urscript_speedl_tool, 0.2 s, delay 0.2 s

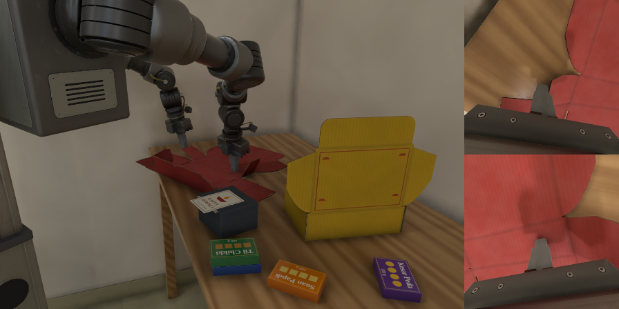R 11 458 1140, 7 97 22, 72 11 -68, 0. L -192 444 1324, 21 98 3, 73 -13 -67, 0. Base. Camera 475, 0 34 94, 100 0 0

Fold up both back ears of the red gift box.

speedl(in_tool([0.000, 0.000, 0.000, 0.00, 0.00, 0.00]), a=5) # right
rq_move(255) # right
speedl(in_tool([0.011, 0.100, -0.068, 0.00, 0.00, 0.00]), a=5) # left
rq_move(255) # left
set_base([0.000, 0.000, 0.00])
